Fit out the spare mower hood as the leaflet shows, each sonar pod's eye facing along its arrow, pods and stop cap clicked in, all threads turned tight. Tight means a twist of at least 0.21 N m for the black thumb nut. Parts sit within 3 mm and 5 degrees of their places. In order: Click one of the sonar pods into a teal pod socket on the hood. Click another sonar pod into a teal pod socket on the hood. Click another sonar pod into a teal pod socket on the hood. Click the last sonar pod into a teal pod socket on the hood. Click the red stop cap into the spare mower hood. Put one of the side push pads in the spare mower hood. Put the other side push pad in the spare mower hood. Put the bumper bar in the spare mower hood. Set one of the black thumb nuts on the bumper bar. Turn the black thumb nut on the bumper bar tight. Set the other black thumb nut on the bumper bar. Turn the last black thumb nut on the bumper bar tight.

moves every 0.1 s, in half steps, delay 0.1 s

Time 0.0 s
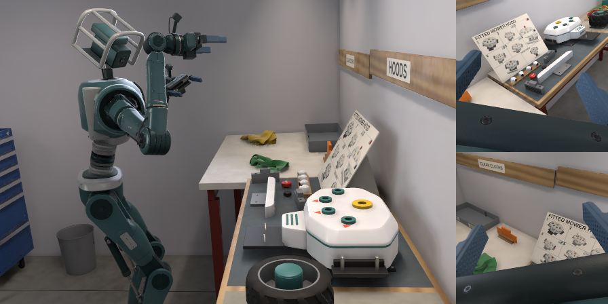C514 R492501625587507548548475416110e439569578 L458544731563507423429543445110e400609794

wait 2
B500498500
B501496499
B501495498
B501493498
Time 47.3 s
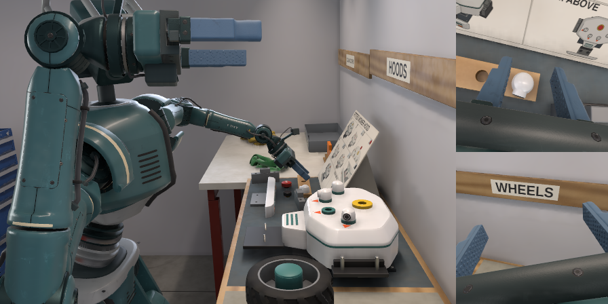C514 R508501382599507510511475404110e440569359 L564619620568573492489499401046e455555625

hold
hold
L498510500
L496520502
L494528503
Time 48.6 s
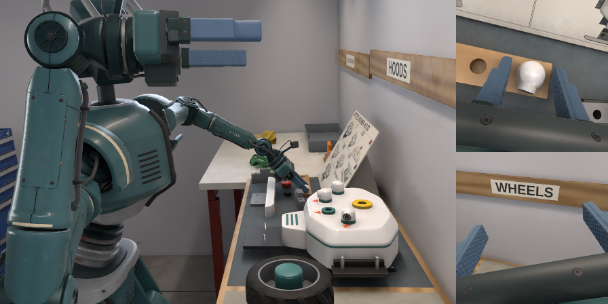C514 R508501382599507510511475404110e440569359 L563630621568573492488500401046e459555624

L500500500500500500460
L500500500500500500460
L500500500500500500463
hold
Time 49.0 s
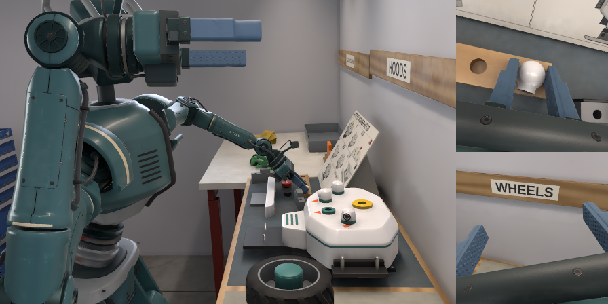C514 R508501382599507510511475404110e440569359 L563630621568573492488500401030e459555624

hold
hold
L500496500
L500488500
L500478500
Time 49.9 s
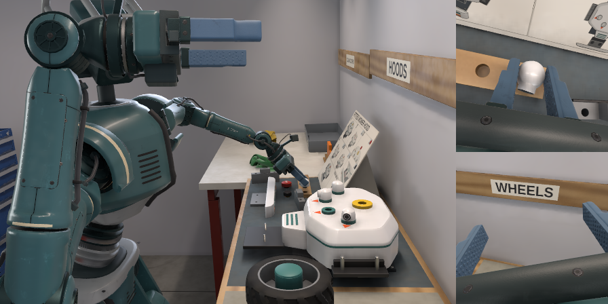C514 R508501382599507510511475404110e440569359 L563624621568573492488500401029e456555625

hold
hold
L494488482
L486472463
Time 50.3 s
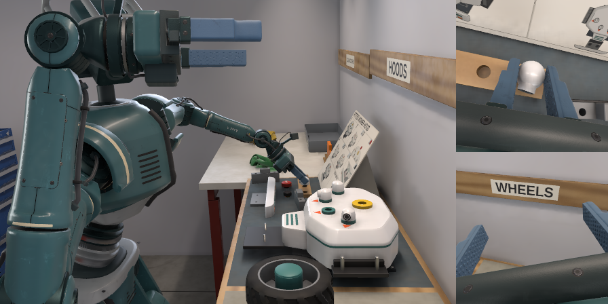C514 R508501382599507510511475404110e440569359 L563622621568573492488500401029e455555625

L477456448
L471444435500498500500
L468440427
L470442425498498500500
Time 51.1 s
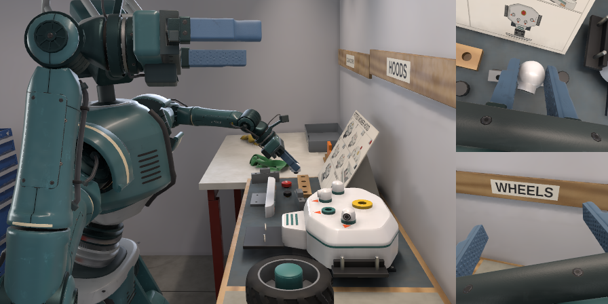C514 R508501382599507510511475404110e440569359 L551600590568573495492500400029e445557625

L477468410
L481476407500498500500
L482484405500496500500
L486490403500496502500
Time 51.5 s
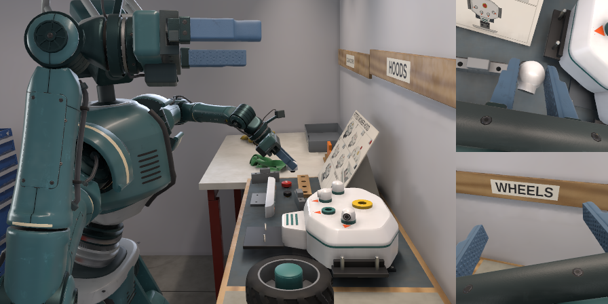C514 R508501382599507510511475404110e440569359 L546593570569573496494501400029e452554625

L490496403
L494500402498498500500e603470465
L496502402498496500500e612464450
L500500401
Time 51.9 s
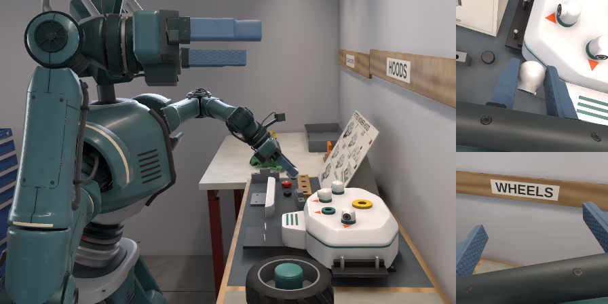C514 R508501382599507510511475404110e441569359 L543592548568573498497500400029e473549620

L506500403500498500500
L510502402500498500500
L514502402500498500500
L518500404500496500500e582482399
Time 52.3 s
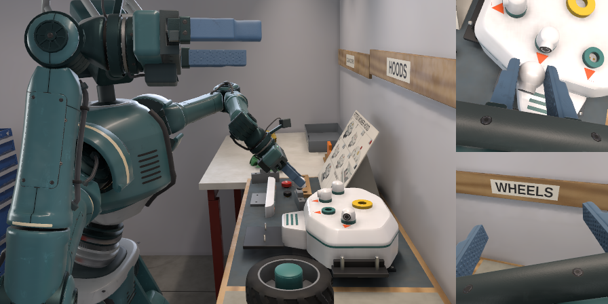C514 R508501382599507510511475404110e440569359 L545593526569573499499500400029e497543604

L521502409e565484407
L520506420
L514512442500500500500
L509512467
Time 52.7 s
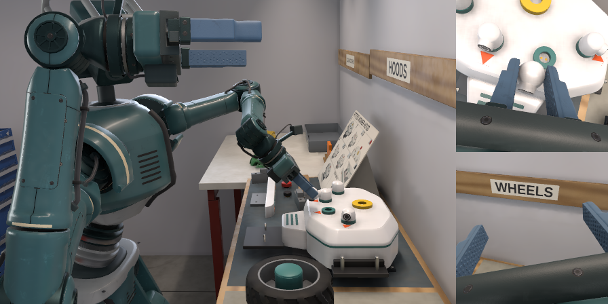C514 R508501382599507510511475404110e440569359 L549594507568573501501500400029e512541583

L503508488
hold
hold
L510500499500498500500
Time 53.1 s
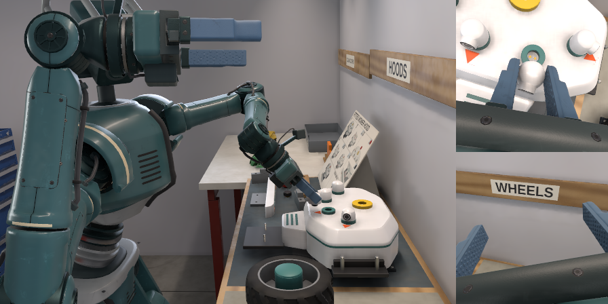C514 R508501382599507510511475404110e440569359 L550595505569573500501500400029e515542578

L520502500
L526502499
L530504499500498500500
L526508497
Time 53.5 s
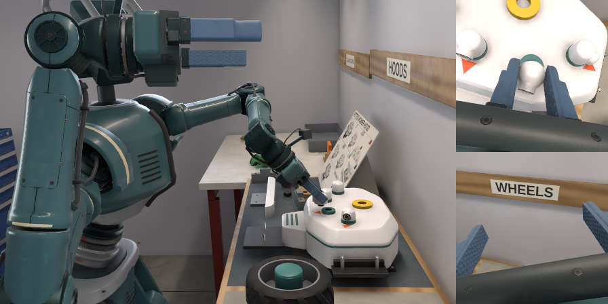C514 R508501382599507510511475404110e440569359 L554596504568573501502500400029e515542578

L520510498
L510510499
L502510500
L500514500
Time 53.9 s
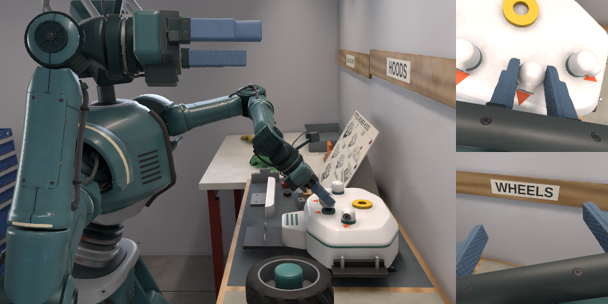C514 R508501382599507510511475404110e440569359 L558598504568573502502500400029e515544577

L500518500
L498524502500498504500e502502498
L494530503501500506500
L494540503503500510500
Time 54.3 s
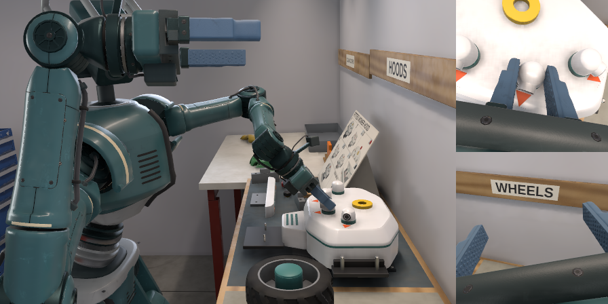C514 R507501382599507510511475404110e440569359 L558600504569572502503500400029e516544577

L492546503503500512500
L492548503
L492546503
L494532503501500510500
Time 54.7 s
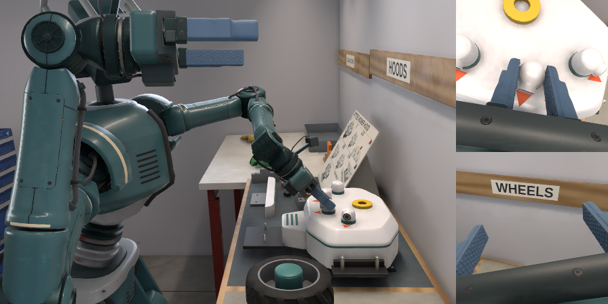C514 R507501382599507510511475404110e441570359 L558600504569572502503500400028e516545576

L496516502501500508500
L498500500501500506500
L500486500500500502500
L500484500
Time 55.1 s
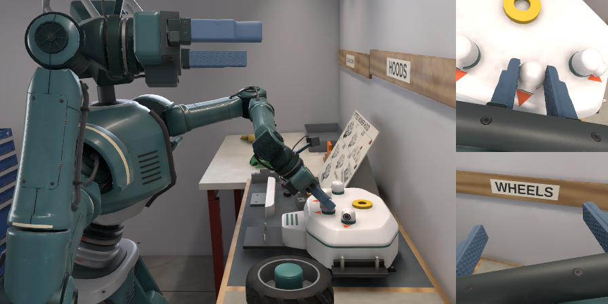C514 R508501382599507510511475404110e440570359 L558600504568573502503500400028e516545576

hold
hold
hold
L500484500500500496517
hold
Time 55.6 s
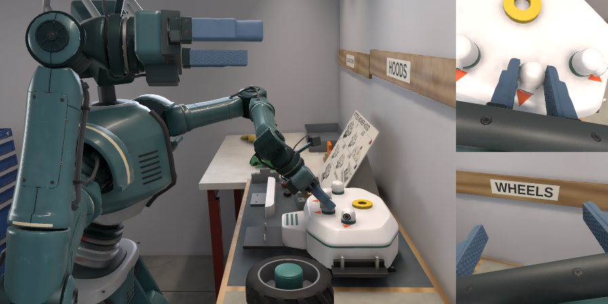C514 R508501382599507510511475404110e440569359 L558600504567574502503500400028e516544577

hold
hold
L500502500
L498488500
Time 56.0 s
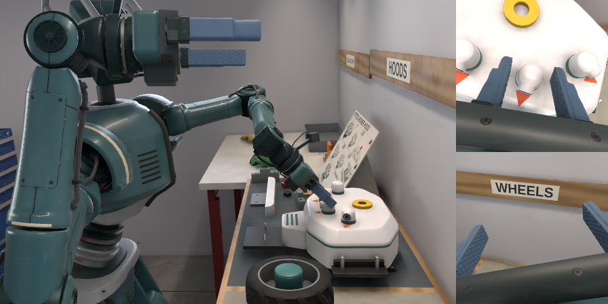C514 R508501382599507510511475404110e440569359 L558598504568573502503500400045e515544577

L496474504500500500508
L489476529
L480484556e471486555
L472500579
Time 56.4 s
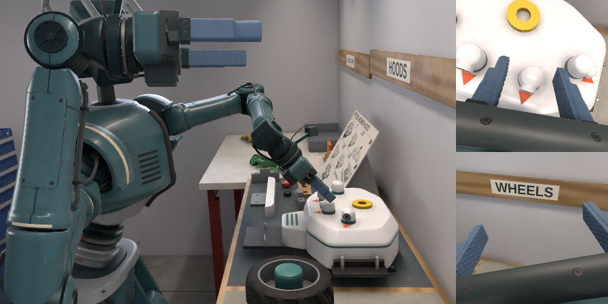C514 R508501382599507510511475404110e440569359 L557594507568573502503500400053e514542580

L467516592500498500500
L468522598
L470520598500498500500
L472518597e416516579
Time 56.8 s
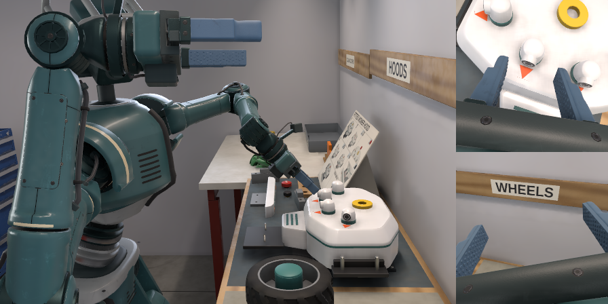C514 R508501382599507510511475404110e441570359 L551596526569573502504500400053e502544598

L476518599502496500500
L480516599
L482516600500498500500
L484514602500498498500
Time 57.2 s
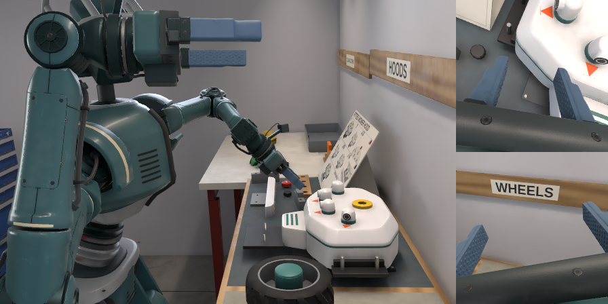C514 R508501382599507510511475404110e441570359 L545599548569572504506500400053e481548616

L488514602
L492512601500498500500
L496512603500496500500
L499514605e410520505
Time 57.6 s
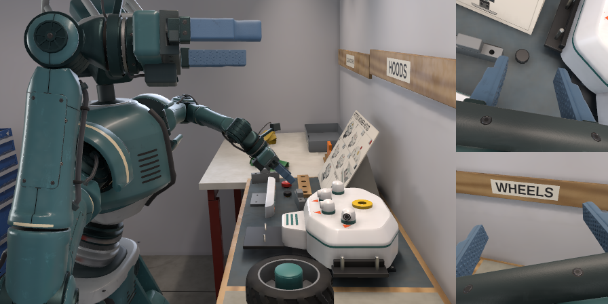C514 R508501382599507510511475404110e441570359 L543603571569572505507500400053e455554625

L500514602500498498500e422520500
L504516602500498498500e441514496
L506520602e457504496
L508522602500496500500e470502497
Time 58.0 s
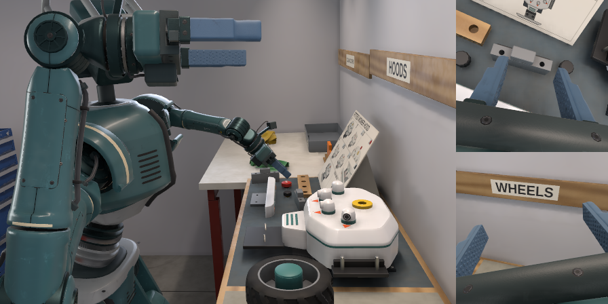C514 R508501382599507510511475404110e440569359 L543606594569572506509500400053e438557625

L510524599e484504498
L514526599502498498500
L516528599502498498500
L518530599
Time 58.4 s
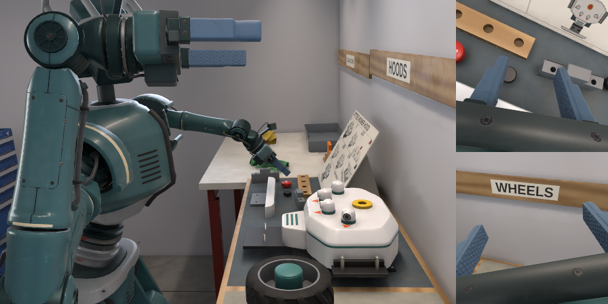C514 R508501382599507510511475404110e441569359 L545612617570571507511500401053e434558625

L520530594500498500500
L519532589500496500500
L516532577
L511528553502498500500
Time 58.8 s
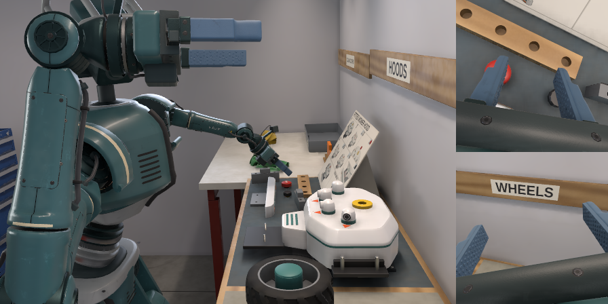C514 R508501382599507510511475404110e441569359 L549619638570571508512499401053e440556625

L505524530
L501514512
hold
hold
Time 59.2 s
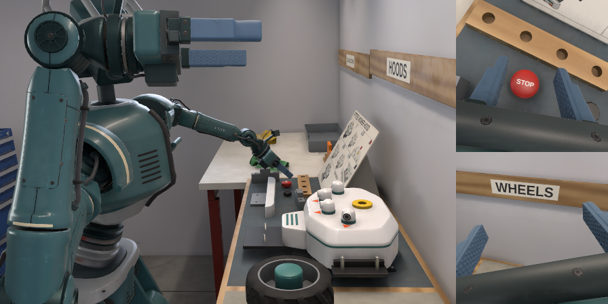C514 R508501382599507510511475404110e441569359 L551624646570571509513500401053e445555625

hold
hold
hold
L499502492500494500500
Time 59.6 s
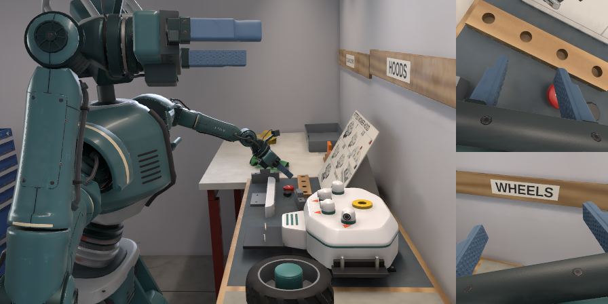C514 R508501382599507510511475404110e441569359 L551623646570571509513500401053e445555625

L498502482500486500500
L497500470500478500500e494506499
L496500464500472500500e496512498
L498500464500468500500
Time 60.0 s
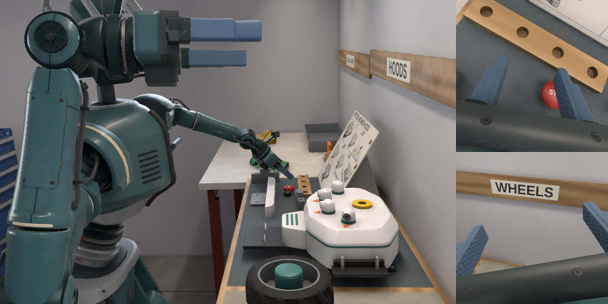C514 R508501382599507510511475404110e440569359 L551624642568571516523500403053e444555625

L499500466500468500500
L499500472500474500500
L500498480500482500500
L499500490500490500500
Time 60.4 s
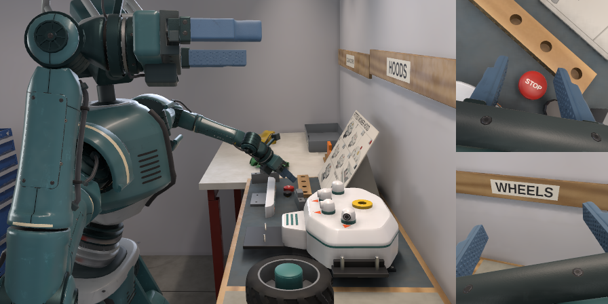C514 R508501382599507510511475404110e441569359 L550624635563571531544500410053e446557625

hold
hold
L500510500
L498522498
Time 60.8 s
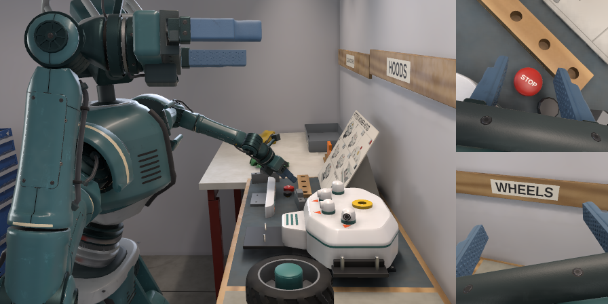C514 R508501382599507510511475404110e441569359 L550624633562571534548500412053e447556625

L498532498
L498536500
L500526500
L500514500
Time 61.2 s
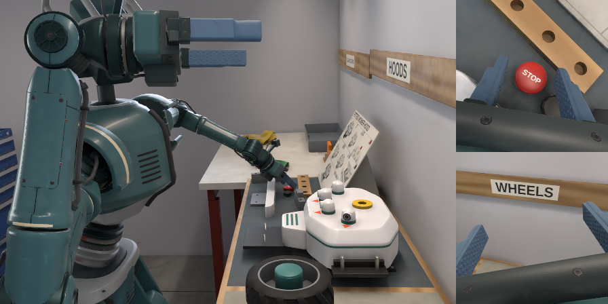C514 R508501382599507510511475404110e441569359 L550630633562571534548500412053e450556625

hold
hold
L500500500500500500460
L500500500500500500460
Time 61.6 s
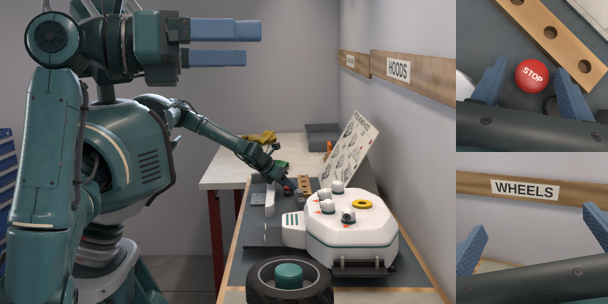C514 R508501382599507510511475404110e441569359 L550632633562571534548500412053e451556625

L500500500500500500460
L500500500500500500461
hold
hold
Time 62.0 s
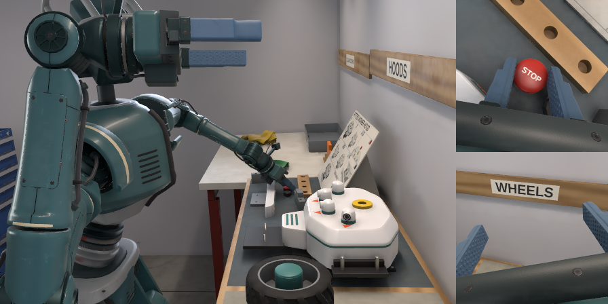C514 R508501382599507510511475404110e441569359 L550632633562571534548500412036e451556625

hold
L500496500
L500488500
L500478500
L500470500
L500472500
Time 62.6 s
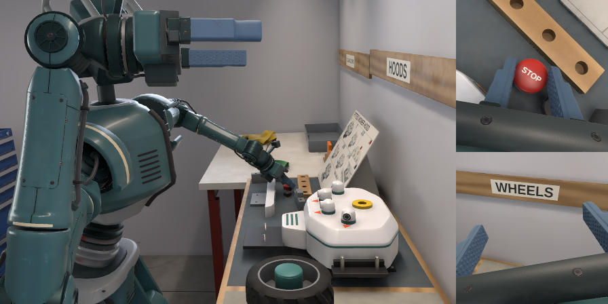C514 R508501382599507510511475404110e441569359 L550629633562571534547500412036e449556625

L500476498
L500486500
hold
hold
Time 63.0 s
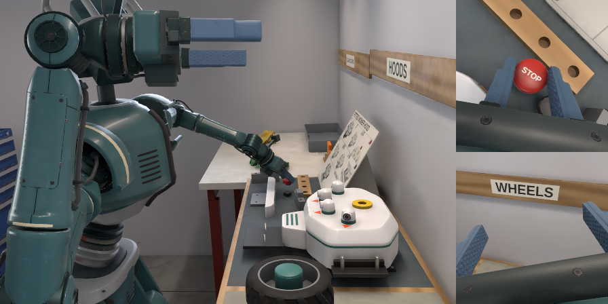C514 R508501382599507510511475404110e441569359 L550624633562571534548500412036e447556625

L504486483500502500500
L508468463
L512450440500504500500
L515438426500506500500
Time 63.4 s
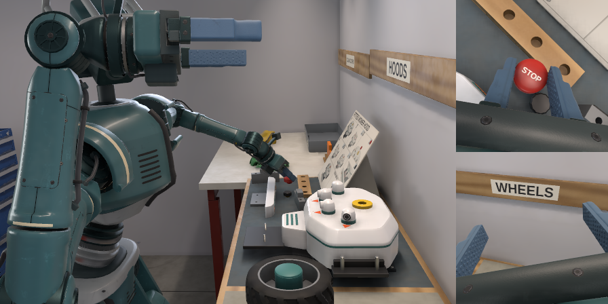C514 R508501382599507510511475404110e441569359 L551621629562571533547500412036e447556625

L516432420500506500500
L516434418500506500500
L518438416
L517440414500504500500
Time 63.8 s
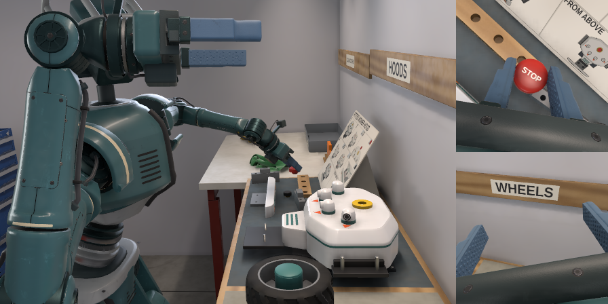C514 R508501382599507510511475404110e441569359 L554606612564571530543500410036e451555625

L517444410500506500500
L519450408500506500500
L519454406500506500500
L519458406500506502500
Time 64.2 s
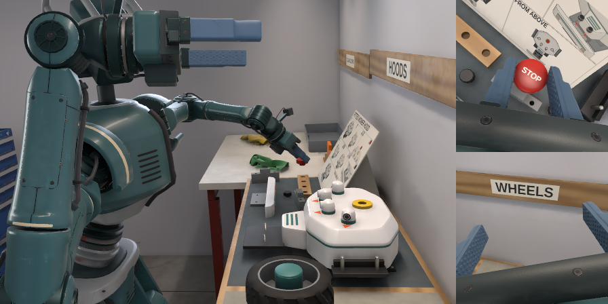C514 R508501382599507510511475404110e441569359 L557593592565571528540500408036e463552623

L520464403500506500500e575466470
L520470399498506500500e579464462
L520476397498506500500
L520484397500506500500
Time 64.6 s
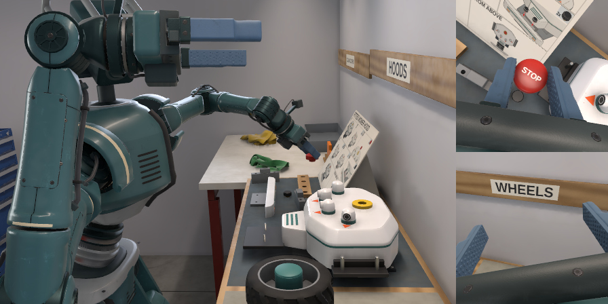C514 R508501382599507510511475404110e440569359 L562585570566571525536500407036e480545616

L520492397500506500500
L520498395500506500500
L520506395500506500500e573484424
L520516395500506500500e567490423
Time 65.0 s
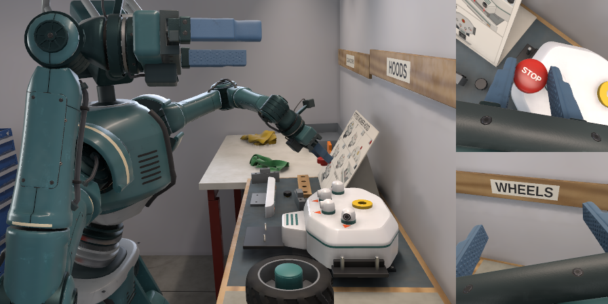C514 R508501382599507510511475404110e440569359 L566583547567571522531500405036e497541603

L520524399500506500500e558496422
L518530404500506500500
L517534410500506500500
L514534420
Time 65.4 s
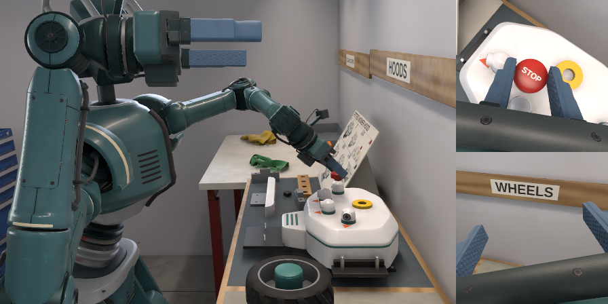C514 R508501382599507510511475404110e440569359 L570588524567571520527501404036e511540585

L509530447498504498500
L505524471
L501512490
hold
